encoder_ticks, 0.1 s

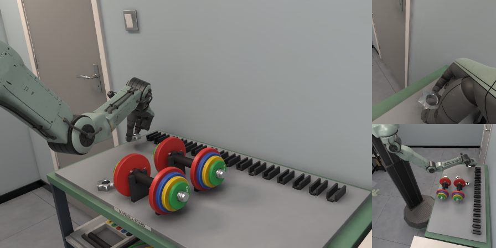R joints -57 34 67 23 -67 -3, 370 651 62, -33 14 -93, 44 90 -2, 27, tips 22 25 149, 19 88 150, 8 54 76, -13 50 68. Torso joints 668. Base. Camera 387 -696 554, 13 93 -33, 98 -17 -8
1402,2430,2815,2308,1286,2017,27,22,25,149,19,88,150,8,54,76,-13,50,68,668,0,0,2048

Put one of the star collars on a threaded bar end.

1391,2451,2831,2228,1191,2023,11,25,66,135,26,48,135,8,54,76,-13,51,67,668,0,0,2048
